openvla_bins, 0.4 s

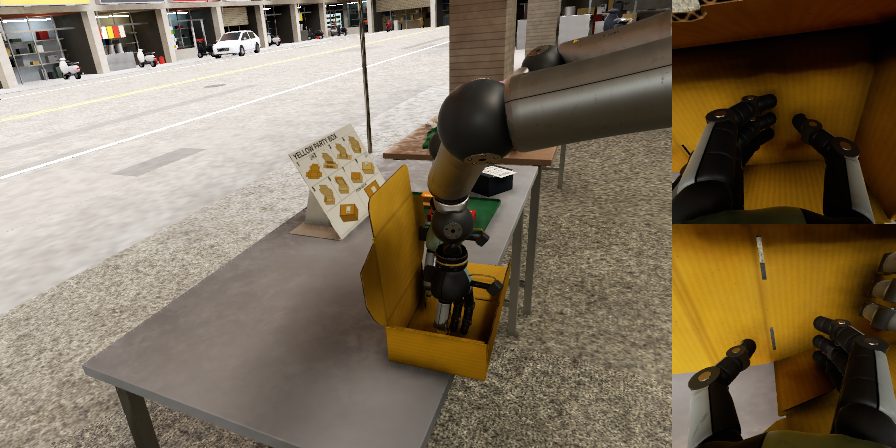R 247 136 1095, 4 96 27, -42 26 -87, 67, tips 0 -43 145, 23 41 147, 0 42 147, -23 43 147. L 231 212 967, 7 92 39, -57 36 -74, 18, tips 0 19 145, 23 -17 146, 0 -17 147, -23 -18 147. Base. Camera 614, -9 -92 -39

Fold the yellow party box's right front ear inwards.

149 121 138 131 128 127 153 128 127 128 128 129 128 128 129 128 128 131 128 128 128 128 128 128 128 52 128 128 128 128 127 128 128 127 128 128 128 128 128 128 128
